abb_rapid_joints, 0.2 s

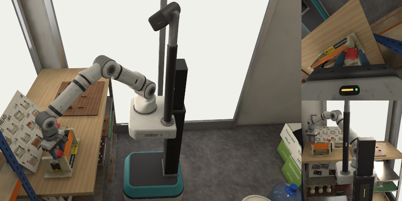R joints -46 40 74 0 66 -109, 505 458 162, -1 0 -100, 43 90 0, 42. Torso joints 556. Base. Camera 84 1231 1099, -4 -78 -62, -100 4 1
MoveAbsJ [-45.7,40.4,74.4,0.4,65.6,-109.3], vmax, fine, tool0;
g_MoveTo 41.9;
Set_torso [555.9];
Set_base [0.0,0.0,0.0];

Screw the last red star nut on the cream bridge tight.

MoveAbsJ [-45.7,40.4,74.4,0.3,65.7,-78.3], vmax, fine, tool0;
g_MoveTo 36.1;
Set_base [-0.1,0.0,0.0];
